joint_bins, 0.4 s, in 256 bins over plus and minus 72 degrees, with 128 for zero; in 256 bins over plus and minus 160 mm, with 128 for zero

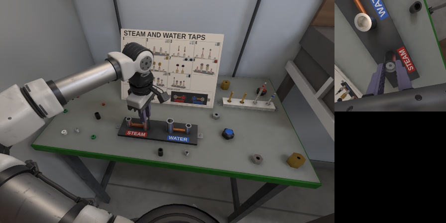R joints -82 104 82 118 75 90 67, 632 147 82, 1 1 -100, -97 26 0, 22. Torso joints 573. Base. Head 8 46. Camera 250 12 516, 69 10 -72, 15 -99 0

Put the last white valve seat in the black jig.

128 128 127 128 127 128 128 61 128 128 128 128 128 128
